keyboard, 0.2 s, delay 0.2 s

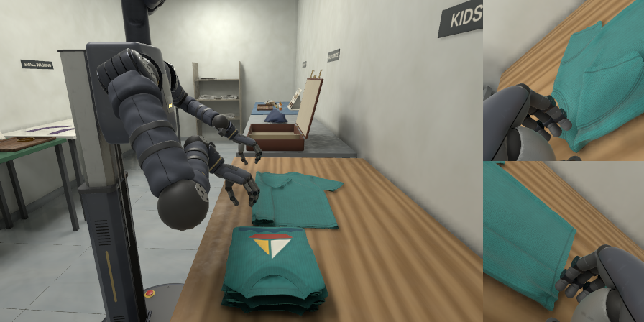R 1 371 781, 17 99 -2, 98 -17 -9, 32, tips 15 23 124, 21 70 125, 4 70 125, -13 70 122, -28 73 109. L 37 370 1193, 17 98 -2, -98 18 8, 31, tips 15 -24 124, 21 -70 125, 4 -70 125, -12 -71 122, -28 -72 109. Base. Camera 443, 0 29 96, 100 2 0

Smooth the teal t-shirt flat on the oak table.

R> d17 r4 s2 j1 L> d11 r4 s5 q4 j1 x15 thumb 1 -2 0 index 0 2 0 middle 0 1 0
